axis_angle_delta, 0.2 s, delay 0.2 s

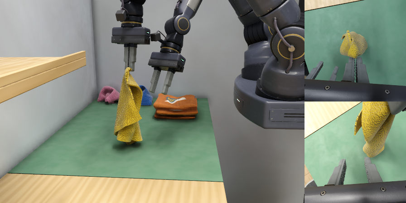R 436 96 971, 25 42 -87, 87 -50 1, 37. L 522 125 1047, 5 17 -99, 96 -26 0, 3. Base. Camera 332 1102 1192, 12 -96 -25, -99 -12 -2

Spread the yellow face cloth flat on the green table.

right position: 0.5 1.8 -1.1; rotation: 0.45 -0.24 -0.86 14.4; gripper: 3.4
left position: 0.0 0.0 0.0; rotation: 0.21 -0.15 0.97 0.1; gripper: 0.0
base: 0.0 0.0 0.0
